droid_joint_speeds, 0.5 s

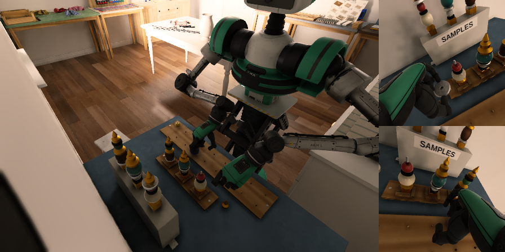R joints 39 26 -73 123 0 -99 101, 384 11 76, 13 23 -97, 92 -39 3, 27, tips 16 19 107, 16 77 111, 6 43 74, -10 40 65, -21 39 59. L joints 54 71 -68 126 45 -49 64, 451 171 118, 1 -27 -96, -100 8 -3, 22, tips 17 -21 106, 17 -72 108, 6 -45 63, -10 -43 56, -22 -42 51. Torso joints 294. Base. Camera 797 381 702, -50 -56 -66, -75 66 1

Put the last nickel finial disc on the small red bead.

[0.00, 0.00, 0.00, 0.00, 0.00, 0.00, 0.00, 0.79, 0.002, 0.006, -0.002, 0.002, -0.013, -0.003, -0.001, 0.000, -0.006, 0.000, -0.001, -0.003, 0.000, 0.002, -0.003, 0.20, -0.31, 0.00, -0.19, 0.02, -0.27, 0.08, 0.93, 0.003, -0.004, -0.002, 0.002, 0.004, -0.002, 0.000, 0.000, 0.000, 0.000, 0.000, 0.000, 0.000, 0.000, 0.000, 0.001, 0.000, 0.000, 0.000]
